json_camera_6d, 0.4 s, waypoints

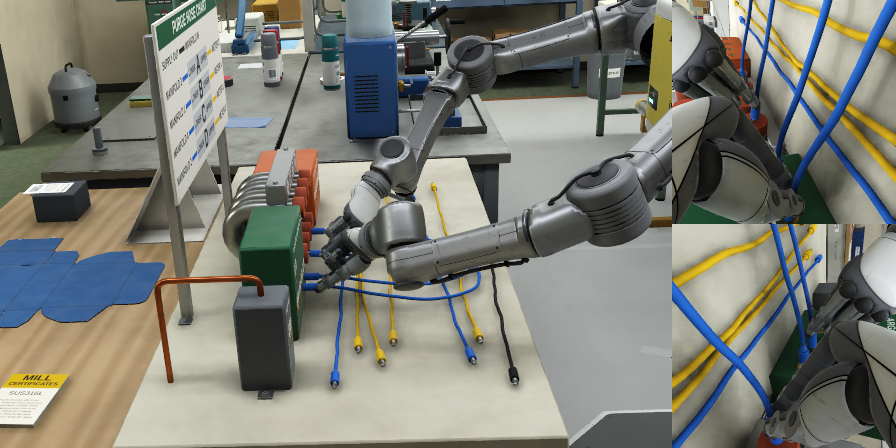R -16 50 1683, -72 62 30, -2 41 -91, 0, tips 17 43 136, 18 60 137, 7 47 76, -11 44 68. L -24 109 1541, -73 64 25, -4 33 -94, 0, tips 17 -42 136, 18 -59 137, 7 -48 72, -11 -45 64. Base. Camera 724, -5 -93 -37
{"right": {"position": [-0.016, 0.050, 1.683], "rotation": [0.692, 0.664, 0.282, -0.024, 0.412, -0.911], "gripper": 0.000, "thumb": [0.017, 0.043, 0.136], "index": [0.018, 0.060, 0.137], "middle": [0.007, 0.047, 0.076], "ring": [-0.011, 0.044, 0.068]}, "left": {"position": [-0.024, 0.109, 1.541], "rotation": [0.685, 0.694, 0.221, -0.035, 0.335, -0.942], "gripper": 0.000, "thumb": [0.017, -0.042, 0.136], "index": [0.018, -0.059, 0.137], "middle": [0.007, -0.048, 0.072], "ring": [-0.011, -0.045, 0.064]}, "base": [0.000, 0.000, 0.000]}

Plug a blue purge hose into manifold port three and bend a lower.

{"right": {"position": [-0.033, 0.052, 1.688], "rotation": [0.686, 0.670, 0.284, -0.027, 0.414, -0.910], "gripper": 0.000, "thumb": [0.019, 0.056, 0.132], "index": [0.020, 0.048, 0.133], "middle": [0.007, 0.047, 0.075], "ring": [-0.011, 0.044, 0.068]}, "left": {"position": [-0.037, 0.112, 1.541], "rotation": [0.680, 0.697, 0.226, -0.030, 0.335, -0.942], "gripper": 0.000, "thumb": [0.022, -0.080, 0.117], "index": [0.025, -0.020, 0.116], "middle": [0.007, -0.048, 0.071], "ring": [-0.011, -0.046, 0.062]}, "base": [0.000, 0.000, 0.000]}
